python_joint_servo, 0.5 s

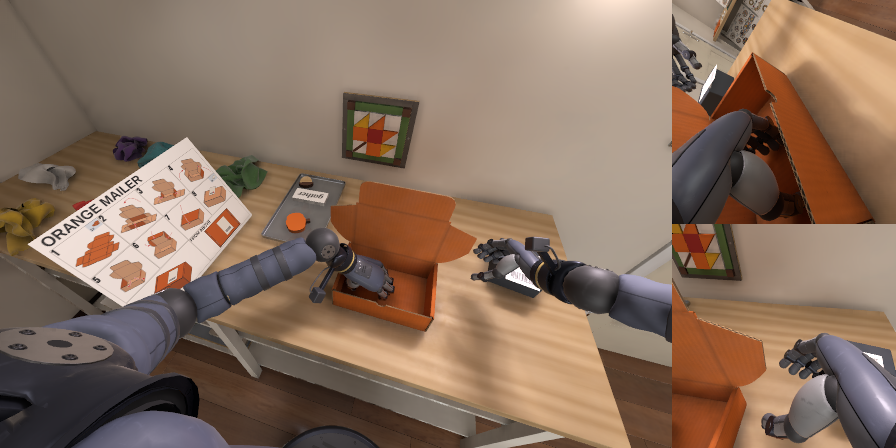R joints 92 49 -124 101 26 -18 120, 584 -147 136, 5 59 -81, 100 -8 1, 59, tips 15 10 124, 21 84 125, 4 84 125, -13 85 121, -27 87 109. L joints 26 31 -45 97 61 -60 -55, 487 82 18, 23 -1 -97, -6 100 -3, 62, tips 15 -7 124, 20 -83 125, 4 -84 125, -12 -85 122, -28 -87 109. Torso joints 772. Base. Camera 121 29 663, 64 25 -73, 37 -93 0
right.servo_j([1.610, 0.855, -2.168, 1.766, 0.461, -0.309, 2.099])
right.gripper.move(0.059)
right.move_thumb(0.015, 0.010, 0.124)
right.move_index(0.021, 0.084, 0.125)
right.move_middle(0.004, 0.084, 0.125)
right.move_ring(-0.013, 0.085, 0.121)
right.move_little(-0.027, 0.087, 0.109)
left.servo_j([0.457, 0.546, -0.778, 1.688, 1.073, -1.040, -0.956])
left.gripper.move(0.062)
left.move_thumb(0.015, -0.007, 0.124)
left.move_index(0.020, -0.083, 0.125)
left.move_middle(0.004, -0.084, 0.125)
left.move_ring(-0.012, -0.085, 0.122)
left.move_little(-0.028, -0.087, 0.109)
torso.move(0.772)
base.move(0.000, 0.000, 0.000)

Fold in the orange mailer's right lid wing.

right.servo_j([1.471, 0.882, -2.028, 1.953, 0.316, -0.534, 2.154])
right.gripper.move(0.060)
right.move_index(0.021, 0.085, 0.125)
right.move_little(-0.027, 0.086, 0.109)
left.servo_j([0.452, 0.539, -0.785, 1.652, 1.081, -1.030, -0.984])
left.gripper.move(0.058)
left.move_thumb(0.016, -0.010, 0.124)
left.move_index(0.021, -0.083, 0.125)
left.move_little(-0.028, -0.086, 0.109)
torso.move(0.771)
